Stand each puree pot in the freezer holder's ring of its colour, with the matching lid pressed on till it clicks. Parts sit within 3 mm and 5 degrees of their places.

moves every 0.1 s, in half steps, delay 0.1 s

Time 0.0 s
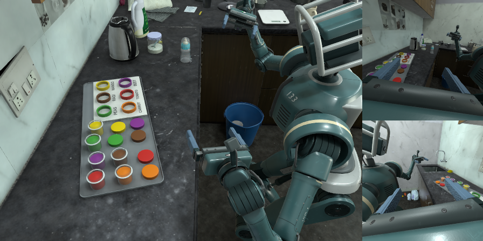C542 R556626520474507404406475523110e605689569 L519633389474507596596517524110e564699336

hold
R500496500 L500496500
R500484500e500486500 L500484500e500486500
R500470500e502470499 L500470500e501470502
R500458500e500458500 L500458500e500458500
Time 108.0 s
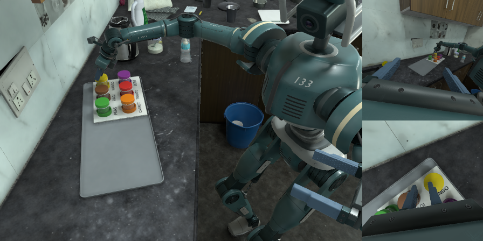C542 R409676515452587509518500598027e507626534 L555603333421507561561517577110e622668318

R514516441499490498500
R506526472
R502534495
R501538502
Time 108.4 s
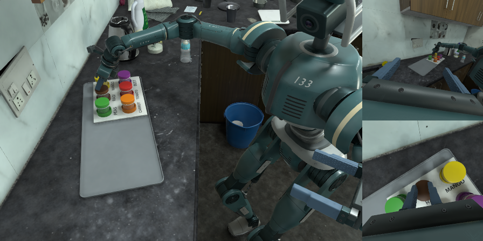C542 R412679503452587506511500599027e506627532 L555603333421507561561517577110e622668318

R501544502
R501546502
R501532502
R501508502
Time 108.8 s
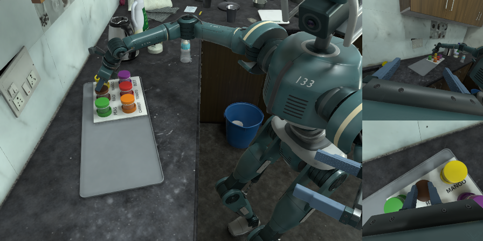C542 R412679503449586505511500599027e507627533 L556603332421507561561517577110e622668318

R503490492500498494500
R507480474499494496500
R512478448499490498500
R515488423499486498500
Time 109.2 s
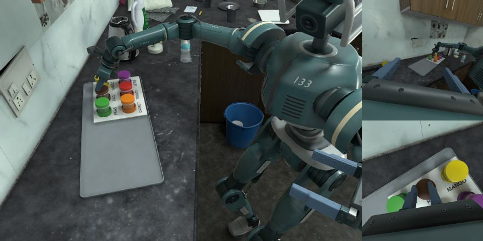C542 R413677500452587504509500600027e506627532 L554603333421507561561517577110e622668318

R516500414501484497500e485494478
R516508419502486499500e484498476
R512516444500490500500e490500485
R507526474e495508491
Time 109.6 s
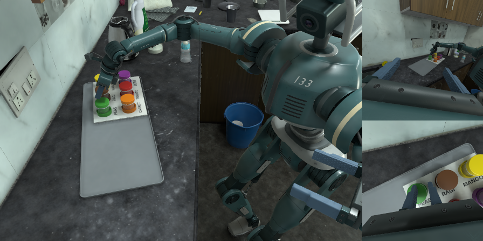C542 R416676483452588500499499600027e503626528 L554603333421507561561517577110e622668318

R502532495e499510498
R500538500
R501544502
R501544502
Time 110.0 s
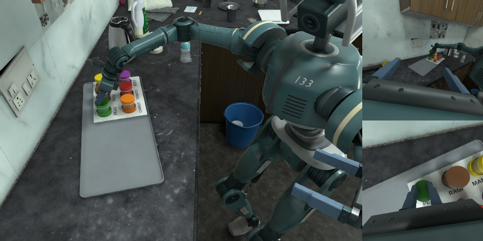C542 R417679480451587498497500600027e502627527 L555603333421507561561517577110e622668318

hold
hold
R501520502
R505496502
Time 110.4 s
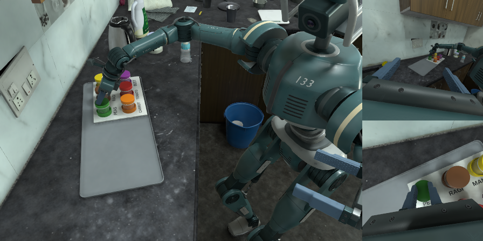C542 R417679480450587498497500600027e503627527 L555603333421507561561517577110e622668318

R521484505500500494500
R543478511500502496500
R569482518500504496500
R588494522500504496500
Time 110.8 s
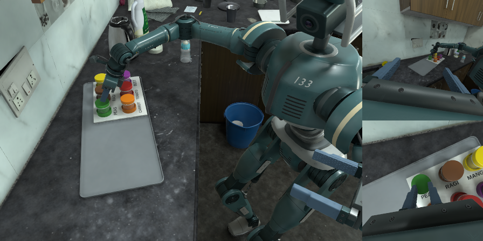C542 R424676481454589499498499600027e504626530 L555603333421507561561517577110e622668318

R590504523500504494500
R579512521
R547522512
R517532504501502497500
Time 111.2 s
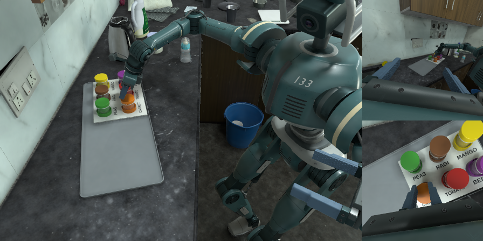C542 R441677485456590500500500600027e514625541 L555603333421507561561517577110e622668318

R500536500
R500540500
R500544500
R500540500
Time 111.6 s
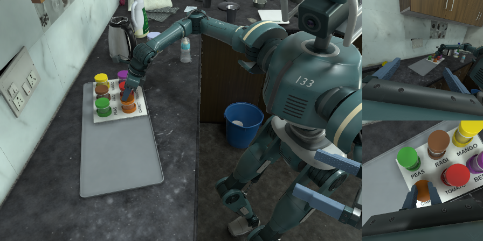C542 R442679486455589500501500600028e515626542 L555603333421507561561517577110e622668318

R500518500
R500496504500500494500
R495484519499504496500
R490476540500508500500
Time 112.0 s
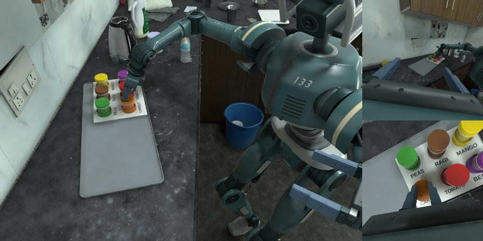C542 R442679486457590501501500600027e515626542 L554603333421507561561517577110e622668318

R485482566501514502500
R480492585501518502500
R480504587501518502500
R484512575501516502500
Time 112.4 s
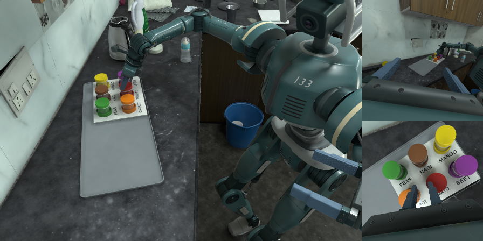C542 R438676501456590506512500599027e519625546 L554603333421507561561517577110e622668318

R491522544500510500500
R497530514500504500500
R500536500
R502540499
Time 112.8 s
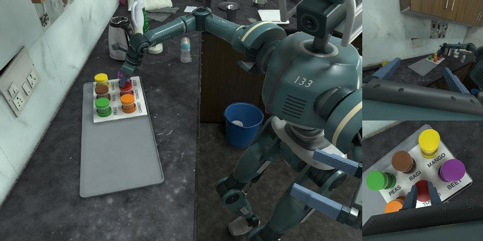C542 R436679509456589508518500598027e522625548 L555603333421507561561517577110e622668318

R502544499
R502540499
R502518499
R501496504
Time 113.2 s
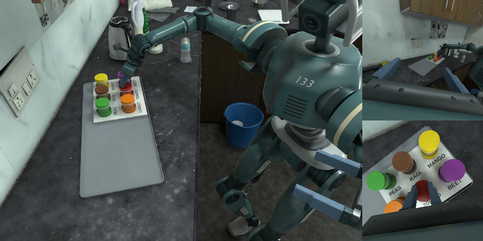C542 R437679509454588508518500598027e523625548 L555603332421507561561517577110e622668318

R496484519499502496500
R491476538500508500500
R486482563501512502500
R481494583501516502500
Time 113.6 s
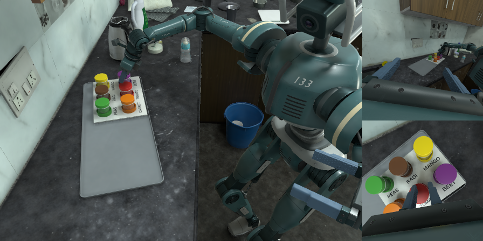C542 R435676515456589510522500598027e523625549 L555603333421507561561517577110e622668318

R481504585501516502500
R485510570501514502500
R491520542501508502500
R497530514
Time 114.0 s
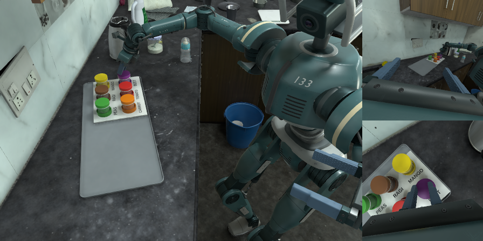C542 R432677531456589515532500595027e526624550 L555603333421507561561517577110e622668318

R501536502
R502540499
R502542499
hold
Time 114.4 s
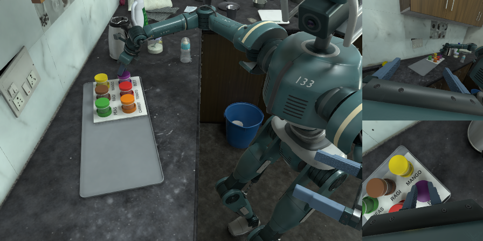C542 R431679532454587515533501595027e526625550 L555603332421506561561517577110e622668318

hold
R502520499500500494522
R502498499
R504476499
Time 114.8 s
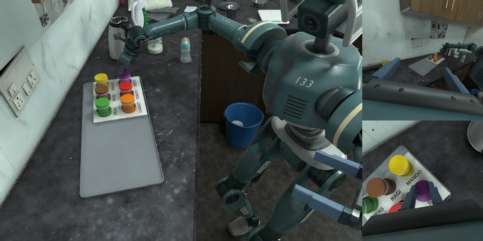C542 R432679532455588516533500594036e526625550 L555603332421507561561517577110e622668318

R509448495
R524422491
R537408485
R544404485499500498500
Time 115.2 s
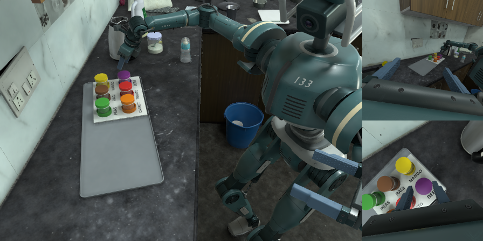C542 R435667531456588515533500595049e528624551 L554603333421507561561517577110e622668318

R544408485
R536428488
R524450491
R511474496
